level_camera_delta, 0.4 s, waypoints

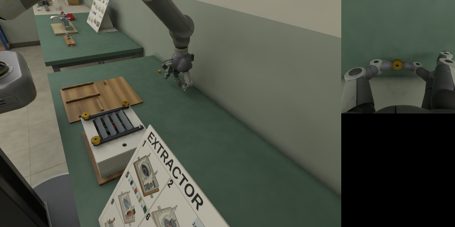R 78 474 821, 9 99 8, -47 -3 88, 22, tips 0 -26 158, 30 111 168, 0 20 160, -30 111 168. Base. Camera 511, 3 63 78, 100 -5 0

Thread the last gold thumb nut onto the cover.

R461475408500512501486t500502499i500503497m500496498r500504497 B500500500
